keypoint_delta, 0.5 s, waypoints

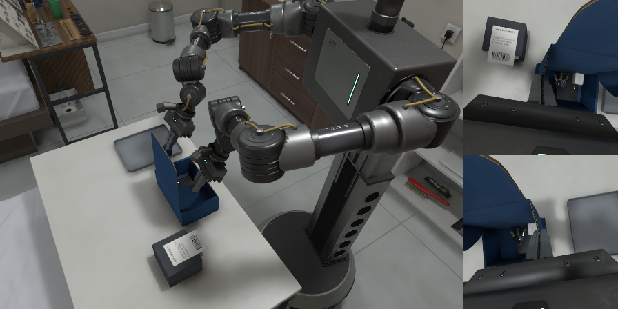R -180 836 826, -42 86 -30, -59 0 81, 2. L -74 837 653, -46 86 -24, -47 0 88, 3. Base. Camera 1014, 3 72 69, 100 -5 0

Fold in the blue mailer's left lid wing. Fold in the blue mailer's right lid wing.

R532518494463483507473484502 L514513525466484522488485472 B500500500
